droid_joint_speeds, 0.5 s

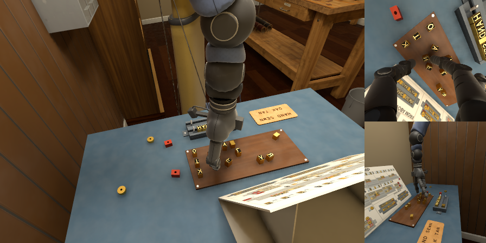R joints -2 106 -62 105 -25 3 10, 277 -829 66, 0 1 -100, 6 100 1, 85, tips 0 -35 180, 15 20 178, -15 125 156. Torso joints 884. Base. Camera 353 -1179 528, -34 65 -68, 92 38 -10

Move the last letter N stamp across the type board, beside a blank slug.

[0.00, -0.02, 0.00, -0.01, 0.00, 0.00, -0.01, 0.44, 0.000, 0.000, 0.000, 0.000, 0.000, 0.000, 0.000, 0.000, 0.000, 0.000, 0.000, 0.000, 0.000]
